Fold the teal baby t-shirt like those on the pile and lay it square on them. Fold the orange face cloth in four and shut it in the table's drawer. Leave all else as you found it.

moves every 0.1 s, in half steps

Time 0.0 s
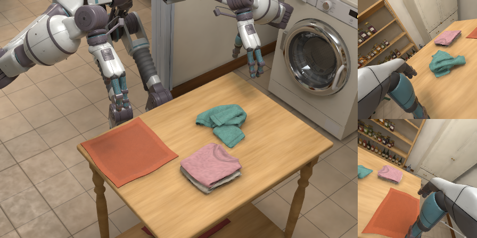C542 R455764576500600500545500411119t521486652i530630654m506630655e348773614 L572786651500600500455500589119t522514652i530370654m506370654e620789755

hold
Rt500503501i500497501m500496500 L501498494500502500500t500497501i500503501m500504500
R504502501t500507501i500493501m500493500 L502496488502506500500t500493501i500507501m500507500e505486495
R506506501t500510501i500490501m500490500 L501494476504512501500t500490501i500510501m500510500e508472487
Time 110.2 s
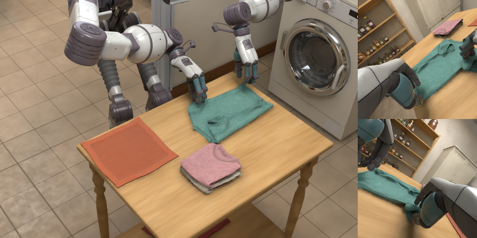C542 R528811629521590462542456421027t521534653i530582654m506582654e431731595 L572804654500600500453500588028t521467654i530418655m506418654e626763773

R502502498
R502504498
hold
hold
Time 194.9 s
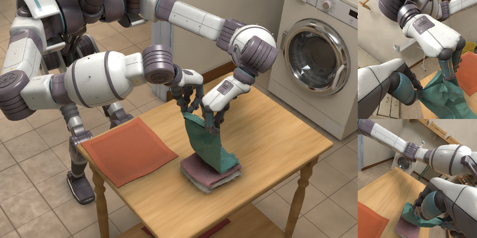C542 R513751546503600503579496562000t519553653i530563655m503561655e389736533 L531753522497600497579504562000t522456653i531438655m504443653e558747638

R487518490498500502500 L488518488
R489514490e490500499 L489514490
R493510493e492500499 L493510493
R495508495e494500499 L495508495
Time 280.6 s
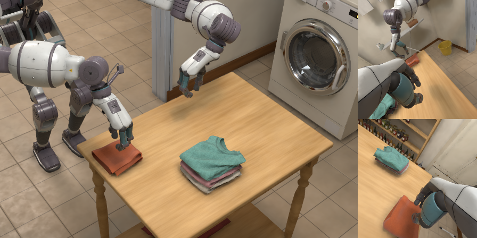C542 R460793552492599510561513422024t521536653i530580654m506581654e333733586 L519785609500600500579500561021t521462653i530421654m506421654e516766724

R491528509520500517500
R493530509520500517500
R495534507518500515500
R495536505513502510500e524510501
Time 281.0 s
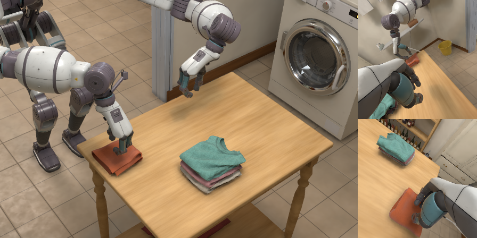C542 R457800554481595524559531425024t521536653i530580654m506581654e340736587 L520785609500600500579500561021t521462653i530421654m506421654e516766724

R497534504507500507500
R498528502505500505500
R498524500503500505500
R498518500504500503500
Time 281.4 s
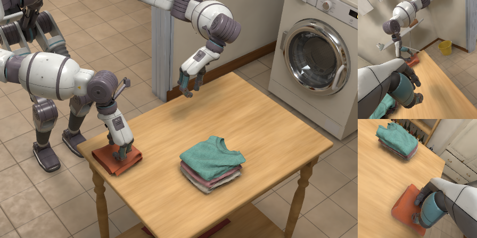C542 R457806555477593529557537427024t521536653i530580654m506581654e342739587 L519785609500600500579500561021t521462653i530421654m506421654e516766724

hold
R500502500
hold
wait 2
R500502500
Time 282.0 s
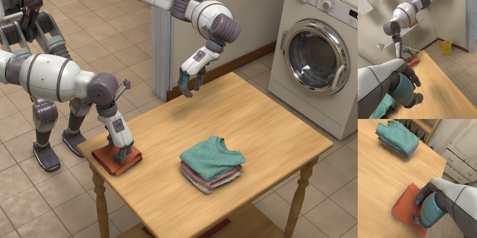C542 R457807555477593529557538427024t521536653i530580654m506581654e343739587 L519785609500600500579500561021t521462653i530421654m506421654e516766724

R500504502
R500504502
R498504502
R498504502
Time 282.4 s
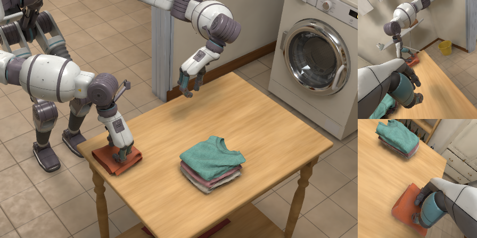C542 R457808555477593529557537427024t521536653i530580654m506581654e342740587 L519785609500600500579500561021t521462653i530421654m506421654e516766724

R498504502
R500504500
R500504500
R500504502
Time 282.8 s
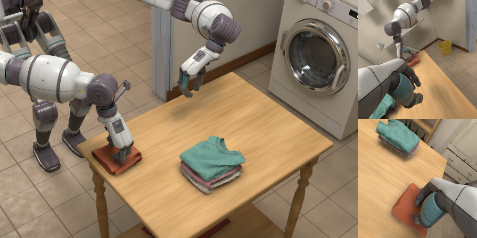C542 R456809555477593529557537427024t521536653i530580654m506580654e342740587 L519785609500600500579500561021t521462653i530421654m506421654e516766724

hold
hold
hold
R498502500
R495502503i501499501
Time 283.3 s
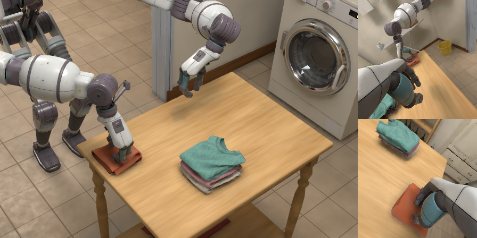C542 R456809556477593529557537427024t521536653i530580654m506580654e342740587 L520785609500600500579500561021t521462653i530421654m506421654e516766724

R493502507
R490502511m499500501
R490502513
R488500516
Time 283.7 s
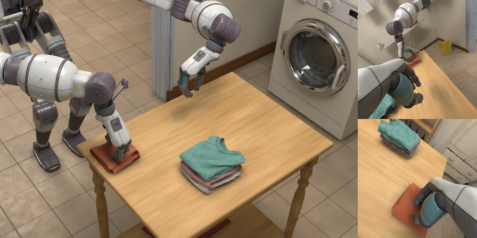C542 R454809558477593529557537427023t521536653i530579655m505580655e340740586 L519785609500600500579500561021t521462653i530421654m506421654e516766724

R487498518i500501499
R485498518
R486498516
R486498516i499501500m501500500
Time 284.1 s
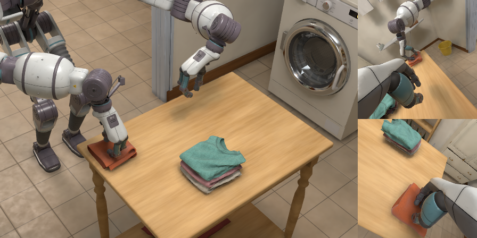C542 R451808561477593529557537427024t521536653i530580654m505580655e336740586 L519785609500600500579500561021t521462653i530421654m506421654e516766724

R487498518
R487498518
R485500518m500500499
R485502518
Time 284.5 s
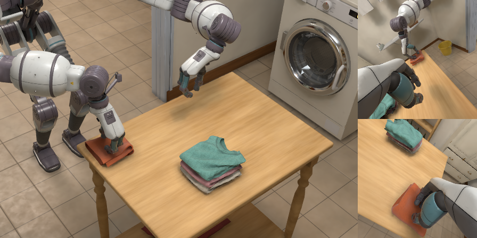C542 R448808565477593529557537427024t521536653i529581654m506580654e332740586 L520785609500600500579500561021t521462653i530421654m506421654e516766724

R485502518
R488502516
R490504513
R493504509m500501500
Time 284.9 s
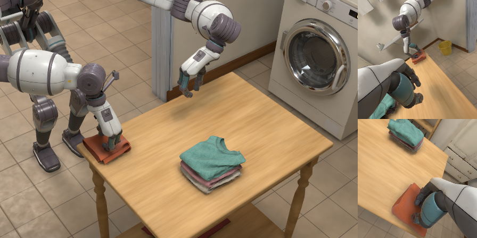C542 R446808569477593529557537427024t521536653i529581654m506580654e329740585 L519785609500600500579500561021t521462653i530421654m506421654e516766724

R495504507
Ri501499501
Rm500500501
hold
hold
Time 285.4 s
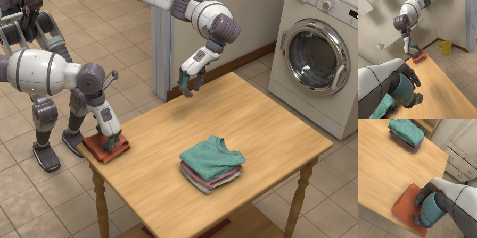C542 R445809569477593529557537427024t521536653i530580655m506580655e328740585 L519785609500600500579500561021t521462653i530421654m506421654e516766724

R498502502
R497502504i500500499
R495502507i500501499
R492502511
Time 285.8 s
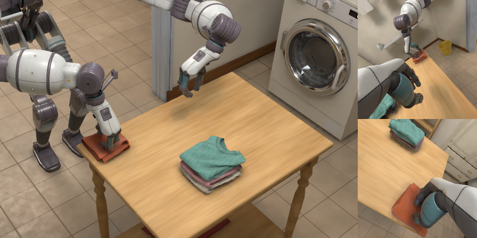C542 R445809570477593529557537427024t521536653i530580654m506580655e328740585 L520785609500600500579500561021t521462653i530421654m506421654e516766724

R488500512i499501500
R486500514m500501500
R486500516
R487498518
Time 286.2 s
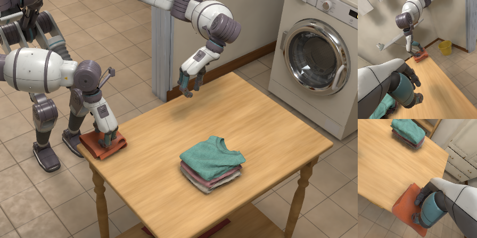C542 R442809573477593529557537427024t521536653i529581654m506581655e325740585 L519785609500600500579500561021t521462653i530421654m506421654e516766724

R487498518
R487498518
R488498516
R488498512
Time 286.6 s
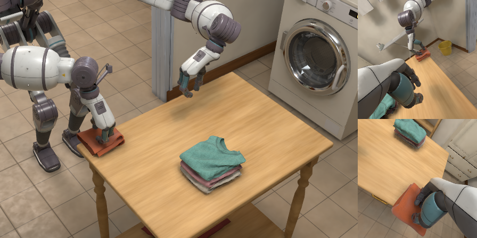C542 R439808577477593529557537427024t521536653i529581654m506581655e322740585 L519785609500600500579500561021t521462653i530421654m506421654e516766724

R490502511
R493504509i501499501m500499500
R495504507
Ri501499500
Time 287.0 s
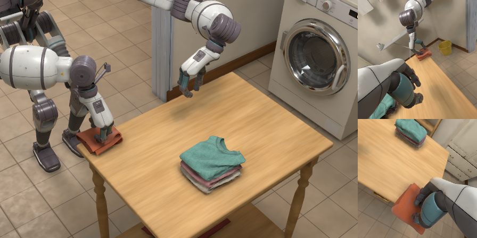C542 R438808579477593529557537427024t521536653i530580655m506580655e320740585 L519785609500600500579500561021t521462653i530421654m506421654e516766724

hold
hold
R500496500498500498500t500499501i500501500m500501500 L499500506500496500500t500502500i500499500m500499500
R497490504495500495500t500495501i500506500m500505500 L498500516498492502500t500503500i500497500m500497500
R495482507491500493500t500492501i499510500m500510500 L498502528498486502500
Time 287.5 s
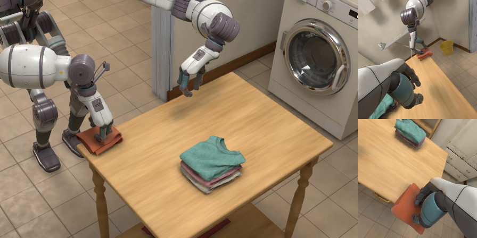C542 R438807579479594527558534426029t521533654i530583655m506583654e319740585 L519785611500600499577501564024t521464653i530420654m506420654e517767726

R495474509487500490500t501490500i499512500m500512500 L499504536497480504500
R492472511486502488500t500489500i500511500m500511500 L496506542495474503500
R492474513484500488500t500488500i500510500m500510500 L495506548495472505500
R490482513482500485500t500490500i500508500m500508500e467492503 L495508550493472505500
